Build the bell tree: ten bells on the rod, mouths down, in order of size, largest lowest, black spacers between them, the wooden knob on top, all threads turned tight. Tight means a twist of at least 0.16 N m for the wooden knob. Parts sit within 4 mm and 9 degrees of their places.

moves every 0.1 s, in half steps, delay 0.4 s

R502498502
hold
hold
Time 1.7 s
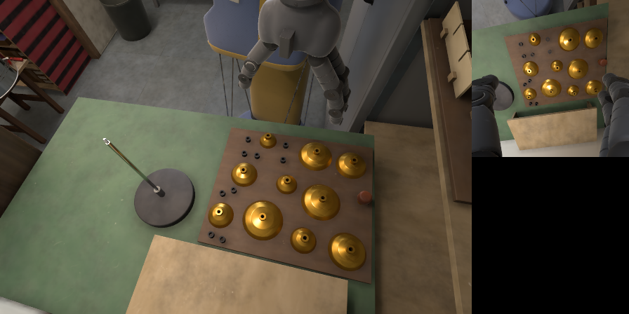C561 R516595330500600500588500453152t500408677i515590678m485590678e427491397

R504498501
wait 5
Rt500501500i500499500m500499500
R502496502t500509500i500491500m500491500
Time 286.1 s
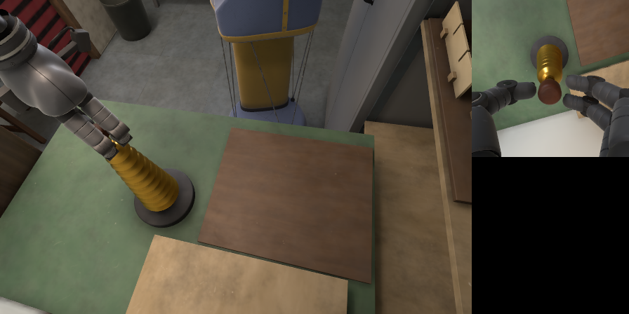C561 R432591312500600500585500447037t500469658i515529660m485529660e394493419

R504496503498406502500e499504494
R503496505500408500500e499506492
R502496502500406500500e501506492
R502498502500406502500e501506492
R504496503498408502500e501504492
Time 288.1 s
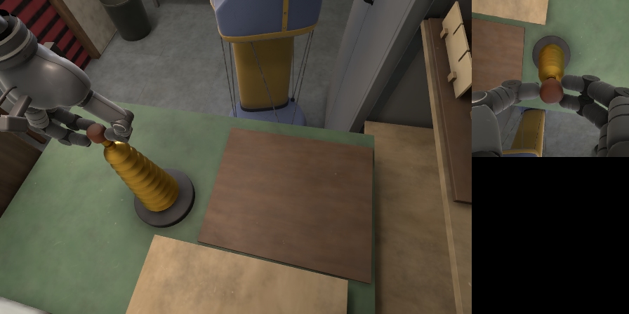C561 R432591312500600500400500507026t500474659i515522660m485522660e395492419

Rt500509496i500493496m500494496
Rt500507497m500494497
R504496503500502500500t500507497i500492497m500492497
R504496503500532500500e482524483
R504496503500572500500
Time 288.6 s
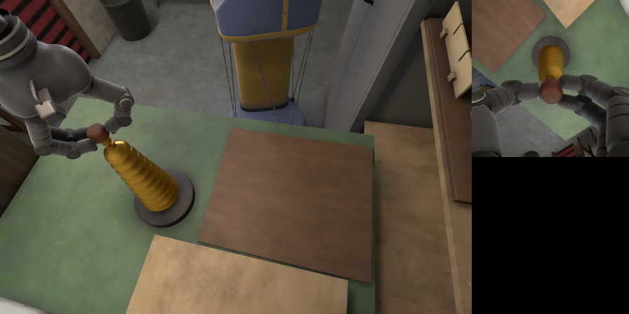C561 R432591312500600500413500451022t500475658i515520660m485520660e395492419

R502496502500594500500i500493497
R504496503502600500500
R504496503502598500500
R504496503500596500500
R504496503500594500500e488522486
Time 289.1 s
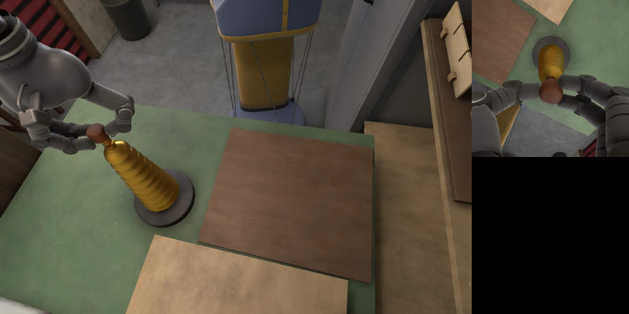C561 R432591312500600500401500485020t500476658i515519660m485519660e392495417

R504496503500594500500
R504496503500594500500
R504496503500594498500e494514489
R504496503502594498500e501504494
R504496503502592500500e503504492
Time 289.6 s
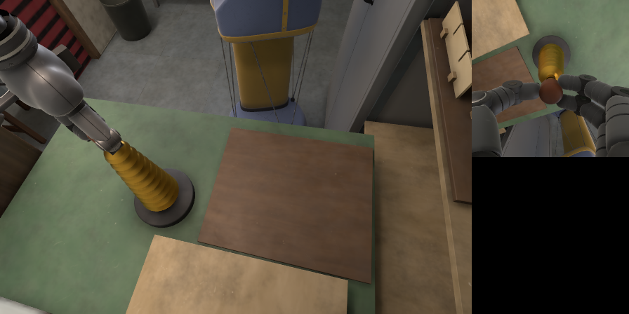C561 R432591312500600499429500570020t500476658i515519660m485519660e387501414

R504496503500594500500e501506494
R503496505500594500500e501504496
R501496504502594500500e501504494
R504496503502594500500e501504492
R504496503500594500500e501504496
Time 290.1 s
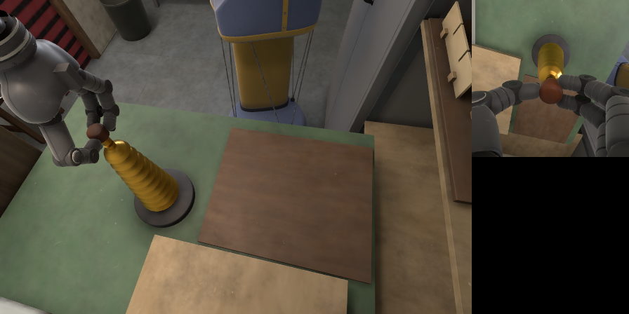C561 R432591312500600500511500599020t500476658i515519660m485519660e385504412

R504496503500594500500e501504496
R504496503500594500500e501506494
R504496503500594500500e499506494
R503496505500594498500e499504496
R504496503500594498500e499504496
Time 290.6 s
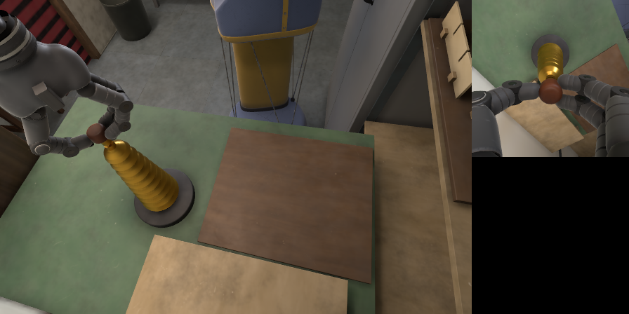C561 R432591312500600500586500552020t500476658i515519660m485518660e385504413

R504496503500594500500e501506494
R504496503500594500500e501504494
R504496503500594498500e499504494
R504496503500594498500e499506496
R503496505500594500500e501506494
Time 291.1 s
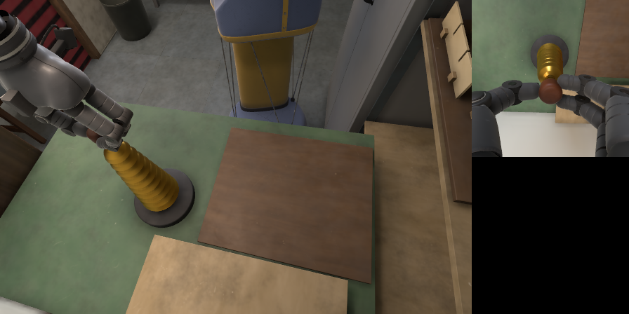C561 R432591312500600500594500465020t500476658i515519660m485518660e385504413

R504496503500592500500e501504494
R504496503500594498500e499504494
R504496503500594498500t500506498i500496498m500496498e499506496
R504498503500594500500t500502499i500499499m500498499e499506494
R504496503500592500500t500499500i500501500m500501500e499504494
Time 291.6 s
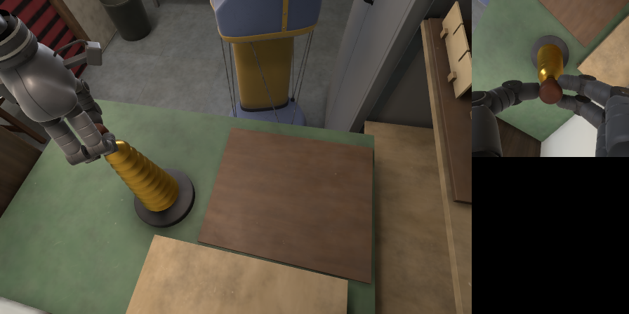C561 R432591312500600500530500405020t500476658i515519660m485518660e385504413

R504498503500564500500t500498500i500502500m500502500
R504498503500526500500t500497500i500503500m500503500
Rt500496500i500504500m500504500
Rt500494500i500508500m500509500
Rt500497501
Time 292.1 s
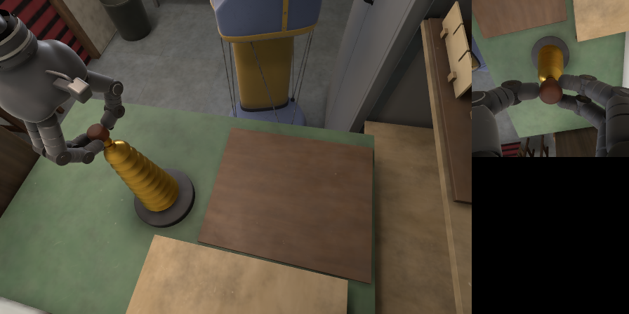C561 R432591312500600500446500416023t500475658i515520660m485520660e385504413

Rm500504500
hold
R500498502
hold
hold
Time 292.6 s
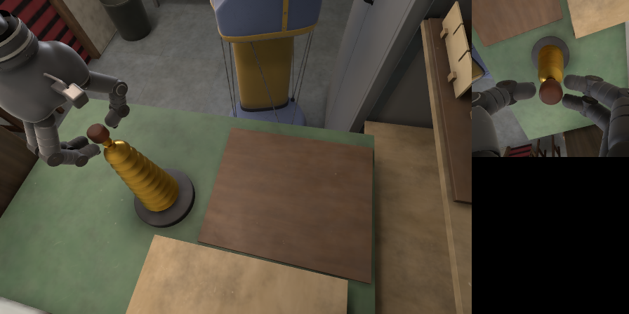C561 R432591312500600500441500419037t500469658i515528660m485529660e385504412

hold
R503496505500460500500e517480509
R503496505500418500500
R505494505498406502500e517480509
R502498502498404502500
R500498502500402500500e517482507
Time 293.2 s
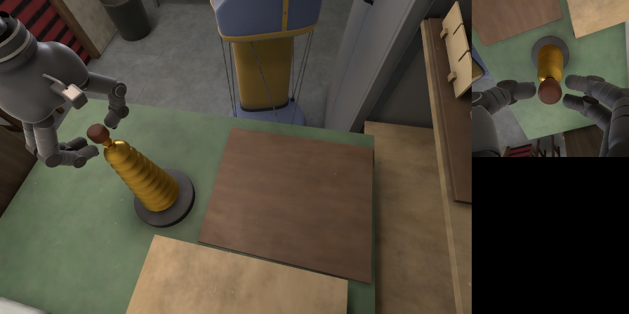C561 R432592312500600500441500419037t500469659i515529660m485529660e385505412

R502498502500400500500
R504496503498402500500e519482507
R504496503498406500500
R502494502498406502500
R502496502498406502500e509494497
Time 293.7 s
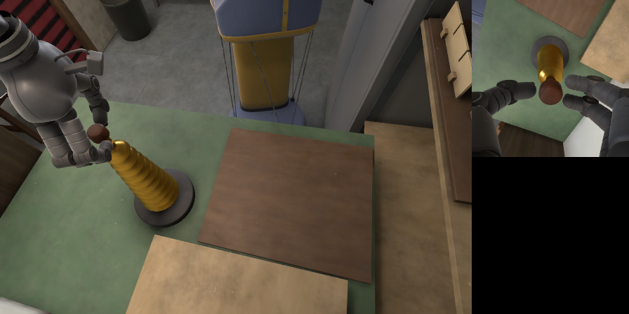C561 R432592312500600500524500403037t500469659i515529660m485529660e390497416

R504496503500406500500e503502494
R502498502500406500500e501504492
R502498502498406502500e499504494
R504496503498406502500e499504494
R503496505500406502500e501506492
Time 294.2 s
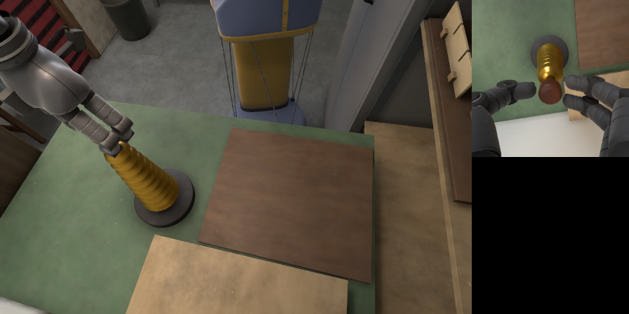C561 R432591312500600500592500461037t500469659i515529660m485529660e394492419

R502496502500408500500e501506492
R502498502500408500500e501504494
R504498503498408502500e501504494
R504496503498408502500e499506494
R504496503500406500500e499506492
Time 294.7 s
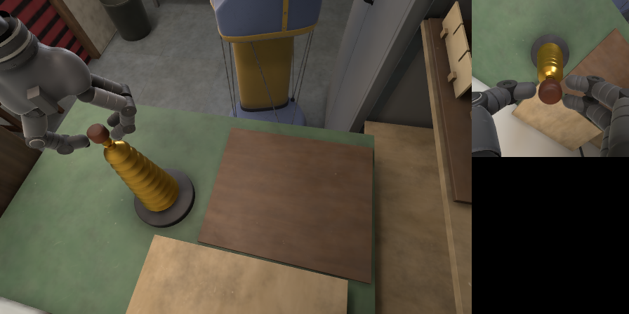C561 R432592312500600500587500549037t500469659i515529660m485529660e394492419

R504496503500406500500e501504492
R504498503498406502500e501504494
R502496502498406502500e499504494
R501496504500408500500e499504494
R503496505500406500500t500506500i500496500m500497500e501506494
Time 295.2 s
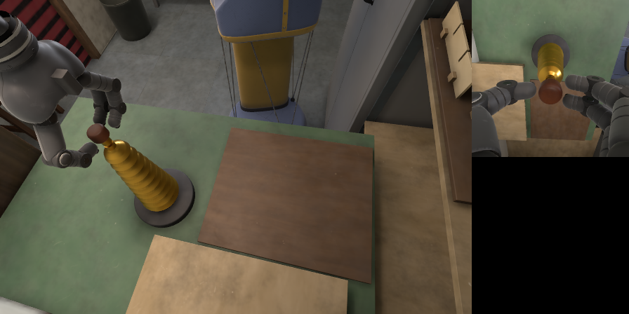C561 R432592312500600500516500599037t500469659i515529660m485529660e394492419

R504498503498408502500t500507500i500495500m500495500e501506494
R504496503498408502500t500506500i500495500m500495500e499504494
R504496503500406500500i500495500m500495500e499504492
R501498504500406500500t500497500i500495500m500495500e499506492
R501498504500408500500i500495500m500495500e499506494
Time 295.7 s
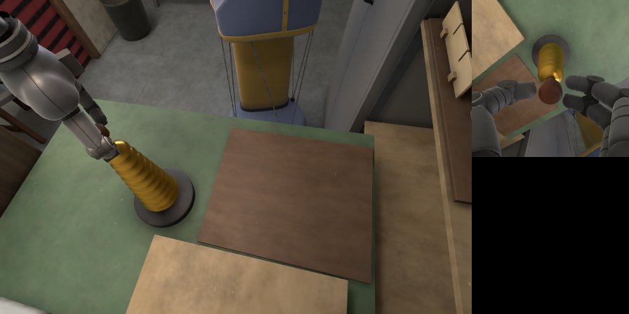C561 R432592312500600500432500573035t500470659i515528660m485528660e394492419

R501496504500408500500i500499500m500495500e499506494
R504496503498412502500t500501500i500499500m500500499e499504494
R504496503498448502500t500505498i500497498m500499499
R504496503500482500500t500508497i500494497m500496498
Rt500507497m500495498
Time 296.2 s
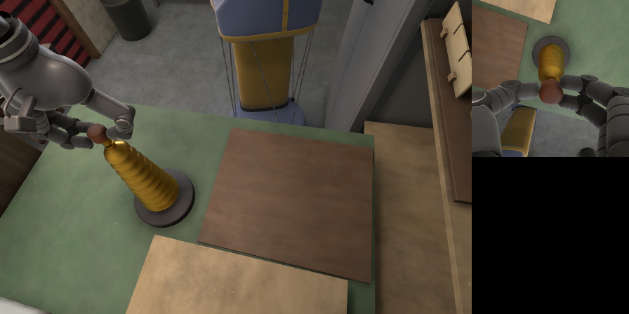C561 R432592312500600500400500492025t500473659i515521660m485521660e394492419

Rt500505498i500495498m500496498
R504496503500508500500t500506498i500494498m500494498e494514489
R504496503500542500500t500507497i500493498e481528481
R504496503500580500500t500508496i500493497m500493497
R502498502500596500500i500492497
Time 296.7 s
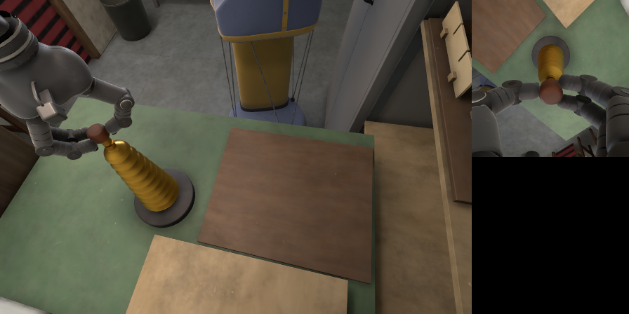C561 R432592312500600500412500452021t500476658i515520660m485519659e394492419

R504496503500598500500i500493497
R504496503502596500500
R502496502502594498500e491522482
R502496502500594500500
R502496502500594500500
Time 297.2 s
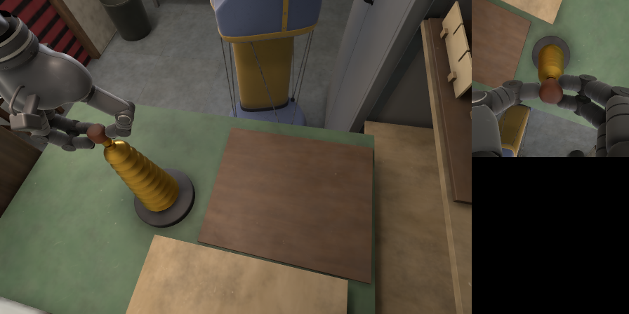C561 R432592312500600499400500501020t500476658i515519660m485519660e390497416

R502496502500594498500e490520486
R502496502500596500500e495512491
R502496502500594500500e499506492
R502496502502594498500e501504494
R502496502502592498500e501504494
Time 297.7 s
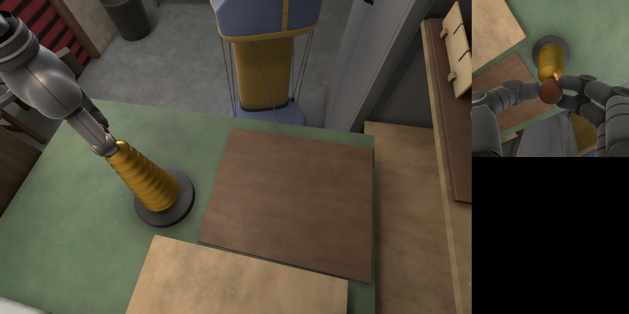C561 R432592312500600500439500580020t500476658i515519660m485519659e386503413

R502498502500592500500e501504494
R501496504500594500500e499504496
R501496504500594500500e501506494
R502498502500596500500e501506494
R503496505500596500500e499504496
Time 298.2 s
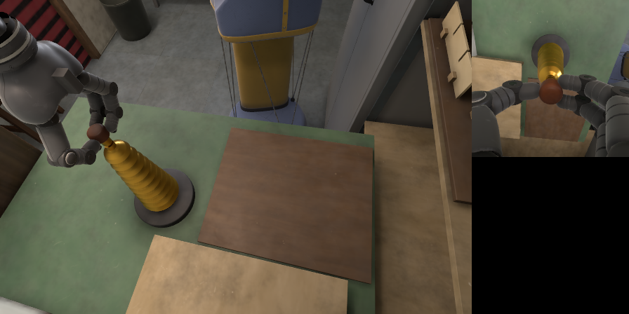C561 R432592312500600500526500597020t500476658i515519660m485519659e385504412

R503496505500592498500e499504496
R504498503500594498500e499506496
R503496505500594500500e501506494
R503496505500594500500e499506494
R504496503500594498500e499504494
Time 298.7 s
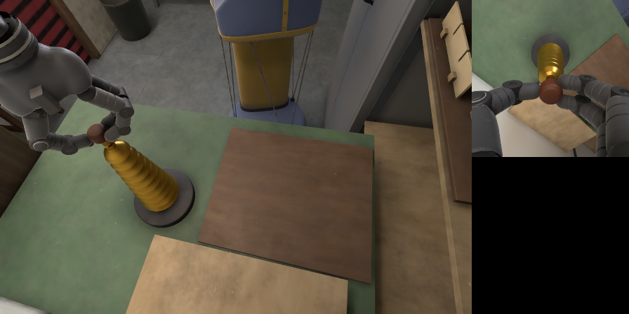C561 R432592312500600500592501539020t500476658i515519660m485519659e385504412

R503496505500592498500e499504496
R503496505500594500500e501506494
R504496503500594500500e501506494
R504496503500594500500e499504494
R504498503500594498500e499504494
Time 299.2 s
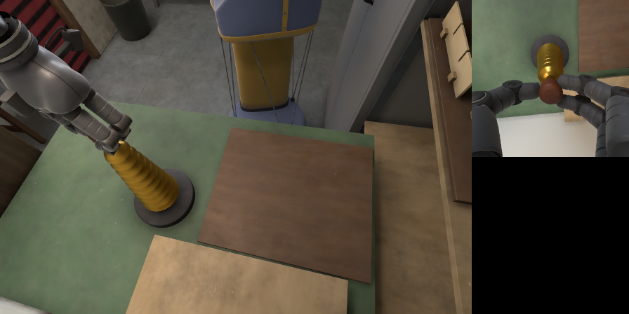C561 R432592312500600500587500451020t500476658i515519660m485519659e385504413

R504498503500592498500e501504494
R504496503500592500500t500505498i500496498m500496498e501506494
R504496503500594500500t500501500i500499500m500499500e501506494
R504498503500588500500t500499500i500501500m500501500e501504494
R504498503500554500500t500498500i500503500m500503500
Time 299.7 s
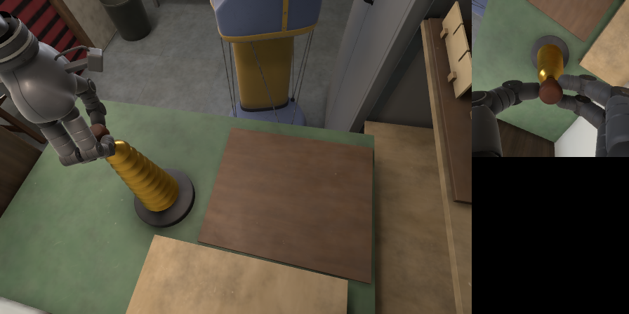C561 R432592312500600500515500401020t500476658i515519660m485519659e385504413

R504498503500518500500t500496500i500504500m500504500
R502498502500502500500t500494500i500508500m500507500
Ri500507500m500509500
Rt500498500m500506500
hold
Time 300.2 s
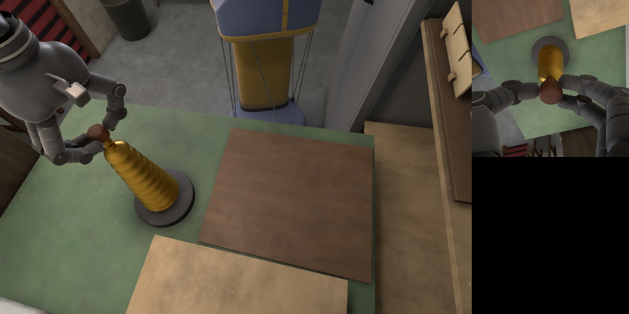C561 R432592312500600500442500418024t500474658i515521660m485520660e385504412

R503496505500482500500e510490504
R503496505500442500500e517478509
R504496503500414500500
R502496502498406500500e513484506
R500498502498404502500
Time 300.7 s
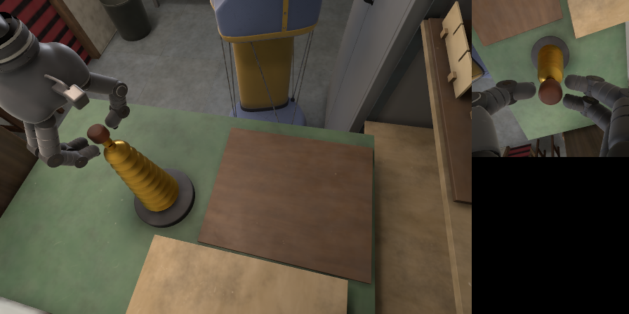C561 R432592312500600500441500419037t500469658i515529660m485529660e385505412

R501496504498404502500
R504496503500404500500e517482507
R502496502500406500500
R504496503498404502500e521482507
R502498502498404502500
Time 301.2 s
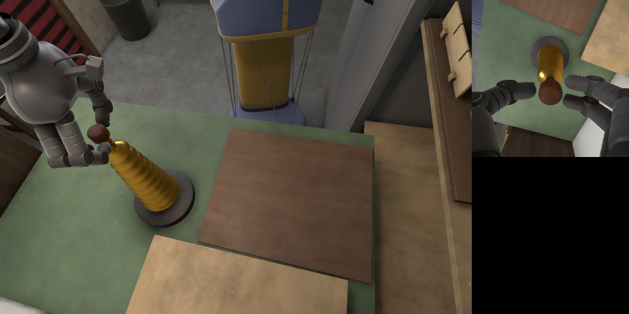C561 R432592312500600500513500401037t500469658i515529660m485529660e389498416

R502496502500408500500e507498497
R502496502500410500500e497504493
R502498502498408502500e497506493
R502498502498410502500e499506494
R503496505500408500500e501504494
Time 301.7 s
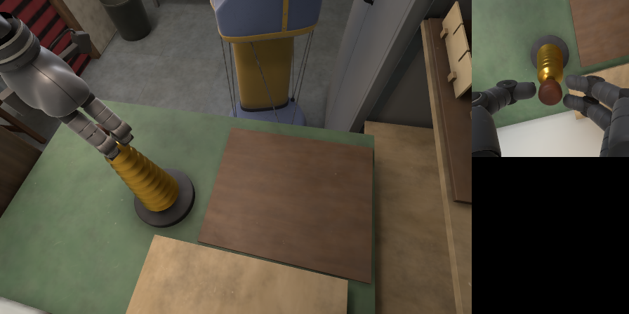C561 R432592312500600500587500451037t500469658i515529660m485529660e394492419

R504496503500408500500e501504492
R504496503500410502500e501506492
R502496502498410502500e501506494
R502496502498408500500e501504494
R504496503500408500500e501504492
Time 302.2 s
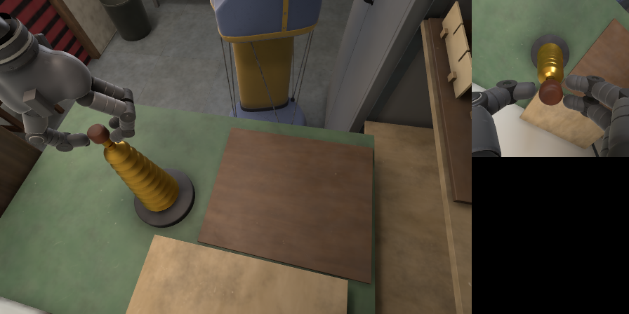C561 R432592312500600500593500537037t500469658i515529660m485529660e394492419

R504498503500408502500e501504492
R504498503498410502500e499506494
R504496503498410500500e499506494
R501496504500410500500e501504494
R501496504500408502500e501504492
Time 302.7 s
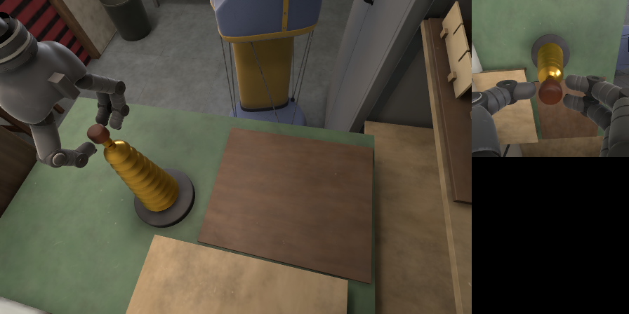C561 R432592312501600500530500595037t500469658i515529660m485529660e394492419

R504498503498408502500t500506500i500495500m500495500e499504492
R504498503498408500500e499504494
R504496503500408500500i500495500m500495500e499506494
R504496503500408500500t500503500i500495500m500495500e499506492
R502498502500408502500t500497500i500495500m500495500e499506494
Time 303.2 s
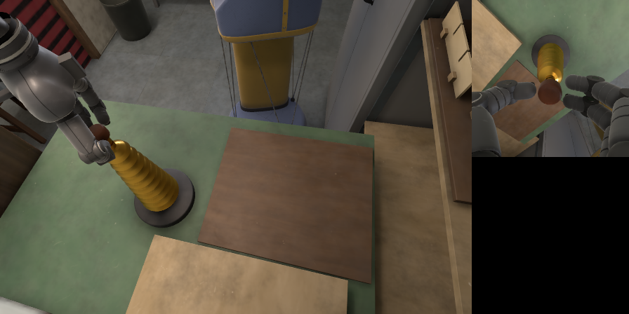C561 R432592312500600500446500584037t500469658i515529660m485529660e394492419

R501496504498408502500i500495500m500495500e499504496
R503496505500410500500i500495500m500495500e499504496
R503496505500432500500t500504498i500497498m500498499
R504498503500472500500t500512495i500492495m500494496
Rt500517492i500487493m500490494
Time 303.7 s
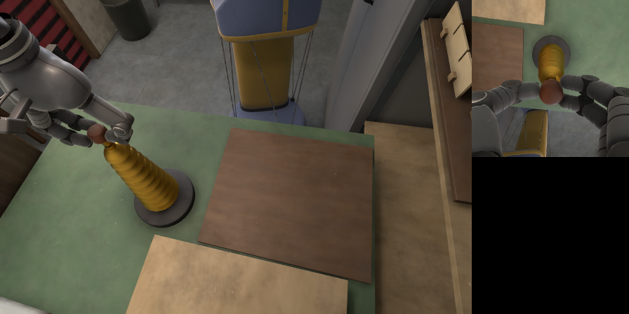C561 R432592312500600500401500510025t500474659i515521660m485522660e394492418

Rt500516492i500486492m500489494
Rt500516493i500484493m500487495
R504494501500526500500t500516493e482524483
R504494501500566500500
R502496500500592500500i500483492m500487493
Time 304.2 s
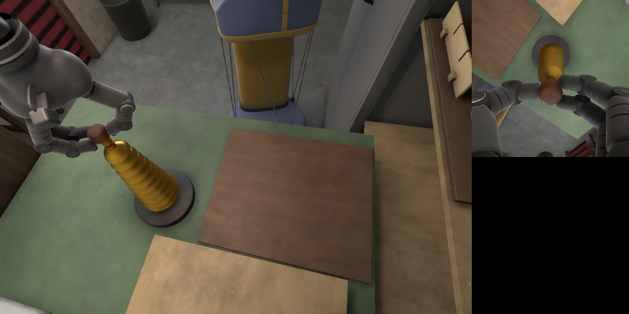C561 R432592312500600500407500463020t500476657i515520660m485518658e395492419

R502496500500600500500
R502496500500598500500
R502496502502596498500e488524484
R502496502502596498500
R502496502500594500500
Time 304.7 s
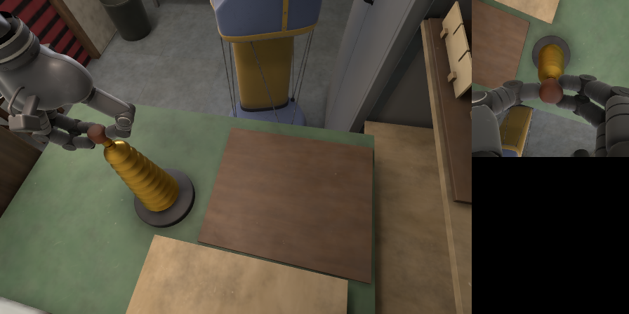C561 R432592312500600500400500505019t500477658i515519660m485518659e390497416

R502496502500594500500e488522486
R500496502500596500500e494516487
R500496502502594500500e500510490
R501496504502594498500e499506494
R501496504500592498500e499504496
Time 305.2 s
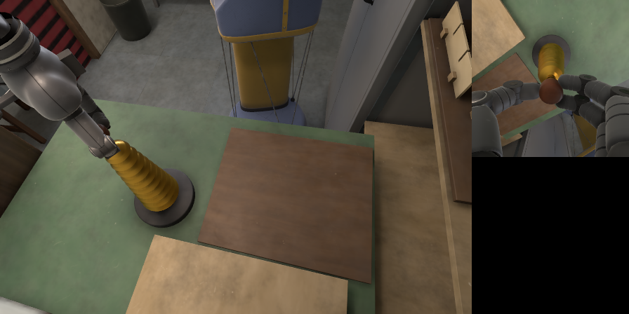C561 R432592312500600499444500583019t500477658i515519660m485518659e386503413

R499496504500594500500e499504496
R501496504500594500500e501506494
R501496504500594498500e499506496
R501496504500594498500e499506496
R501496506500594500500e501504494
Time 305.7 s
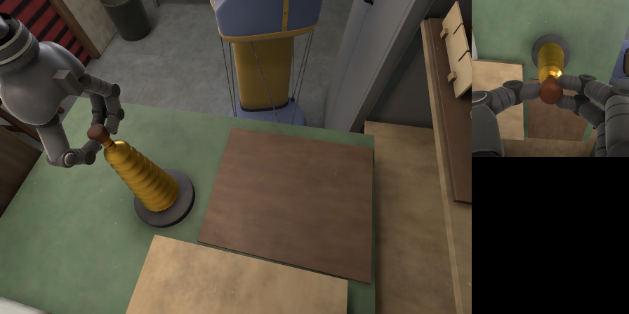C561 R432592312500600500530500595019t500477658i515519660m485517659e385504412

R501496506500594500500e501504494
R503496505500594498500e499504496
R503496505500592498500e499506496
R503498507500592498500e499506494
R503496505500592498500e499506496
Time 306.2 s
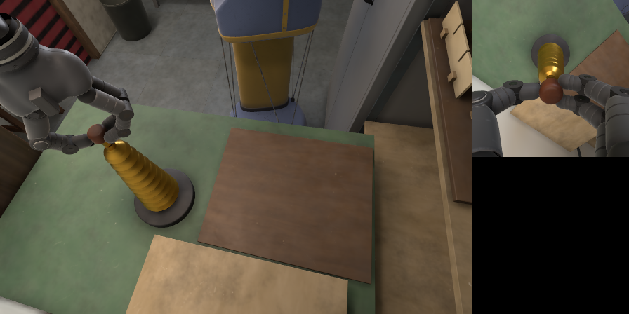C561 R432592312500600499594501535019t500477658i515519660m485518659e385504412

R503496505500594500500e499506496
R503496505500594500500e499504494
R503498505500594498500e499504494
R503498505500594498500e499506496
R503496505500594500500e499506494
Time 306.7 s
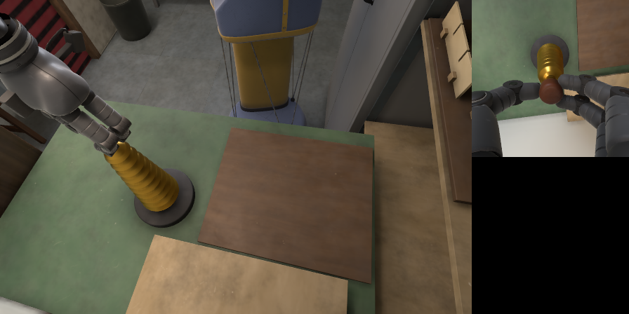C561 R432592312500600500585500448019t500477658i515519661m485517659e385504413

R504496503500594500500e499506494
R504498503500596500500e499506496
R500498502500590500500t500516491i500489493m500484493e499506496
R495498503500556500500
Ri500494496m500481492
